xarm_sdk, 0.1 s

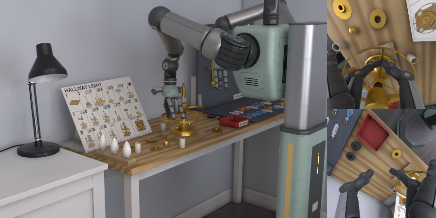R 482 -278 214, 0 0 -100, -68 73 0, 37, tips 0 -28 145, 23 103 129, 0 27 146, -23 102 129. L 537 36 111, -1 3 -100, 91 -42 -2, 0, tips 0 8 144, 23 -99 132, 0 -6 145, -23 -99 132. Base. Camera -854 1641 630, 65 -73 -23, -75 -66 0
right.set_servo_cartesian([482.4, -277.6, 213.8, -179.8, -0.1, -136.9])
right.set_gripper_position(249)
right.move_thumb(0.0, -28.1, 145.2)
right.move_index(23.0, 102.6, 129.0)
right.move_middle(0.0, 26.6, 146.3)
right.move_ring(-23.0, 102.2, 129.0)
left.set_servo_cartesian([536.9, 36.0, 111.2, -179.1, -1.2, 65.0])
left.set_gripper_position(0)
left.move_thumb(0.0, 8.3, 144.5)
left.move_index(23.0, -99.5, 131.7)
left.move_middle(0.0, -5.9, 145.0)
left.move_ring(-23.0, -99.0, 132.3)
base.move(0.0, 0.0, 0.0)

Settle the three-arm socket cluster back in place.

right.set_servo_cartesian([482.4, -276.6, 214.1, -179.7, -0.1, -136.9])
right.set_gripper_position(248)
right.move_thumb(0.0, -28.0, 145.1)
right.move_index(23.0, 102.4, 129.4)
right.move_middle(0.0, 26.0, 146.2)
right.move_ring(-23.0, 102.3, 128.9)
left.set_servo_cartesian([539.0, 42.9, 107.1, -180.4, 0.1, 60.1])
left.move_thumb(0.0, 3.2, 142.5)
left.move_index(23.0, -93.6, 136.6)
left.move_middle(0.0, -1.5, 143.1)
left.move_ring(-23.0, -93.5, 136.2)
base.move(0.1, -0.1, 0.0)
